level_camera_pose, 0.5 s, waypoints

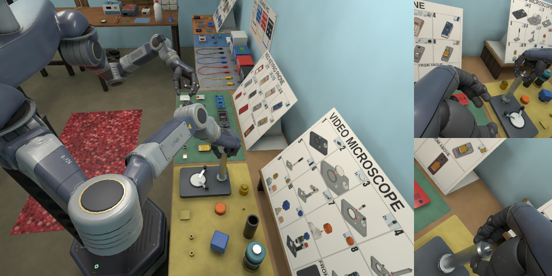R 61 574 498, 1 100 0, 91 -1 41, 16, tips 14 30 124, 23 61 125, 5 61 125, -10 42 56, -22 41 51. L -82 491 735, -5 57 -82, -100 0 6, 30, tips 15 -24 124, 24 -69 126, 6 -69 125, -10 -40 66, -22 -39 60. Base. Camera 739, 0 71 71, 100 -1 0
R515643374501600500591499541016t500500500i500500500m500500500r500500500l500500500 L479623434495557418400500506030t500500500i500500500m500500500r500500500l500500500 B500500500

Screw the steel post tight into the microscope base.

R515644374500600500598500521002t503527490i498486495m500485494r500499501l501499501 Lm500499500r500501500l501500500
